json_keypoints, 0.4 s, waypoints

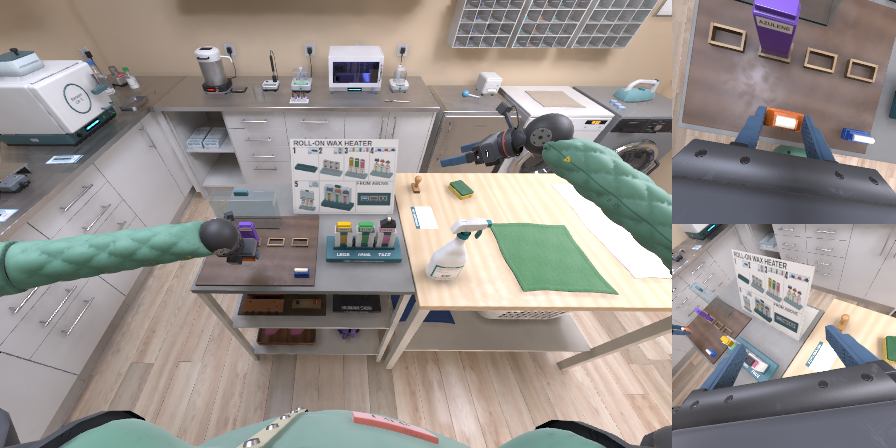R 783 -333 1262, 54 59 -60, 71 -71 -6, 110. L 604 292 1003, 38 0 -93, 0 -100 0, 49. Base. Camera 140 1 1672, 67 1 -74, 2 -100 0
{"right": {"points": [718.4, -404.1, 1334.8, 737.0, -287.5, 1266.5, 828.7, -379.3, 1258.4]}, "left": {"points": [558.8, 291.8, 1114.2, 603.9, 257.5, 1002.9, 603.9, 326.9, 1003.1]}, "base": [0.0, 0.0, 0.000]}

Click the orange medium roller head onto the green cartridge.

{"right": {"points": [718.7, -405.2, 1334.4, 737.3, -288.4, 1266.2, 829.0, -380.2, 1258.0]}, "left": {"points": [594.7, 155.2, 1163.4, 639.5, 126.5, 1052.0, 639.2, 184.8, 1052.1]}}
